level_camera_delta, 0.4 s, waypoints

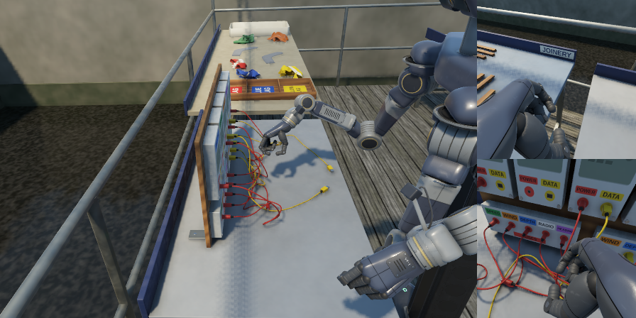R 108 663 1080, -6 86 -51, -100 -3 6, 8, tips 18 30 106, 18 64 108, 6 44 74, -10 40 66, -21 39 59. L 208 568 465, -39 79 48, 80 3 60, 15, tips 17 -26 106, 17 -68 108, 7 -44 74, -10 -40 66, -22 -39 60. Base. Camera 809, -2 53 85, 100 3 0

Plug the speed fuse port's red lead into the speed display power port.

R477595480500501501500t500500500i499500499m500500500r500500500l500500499 L501500500500500500501t500500500m500500500r500500500l500500500 B500500500
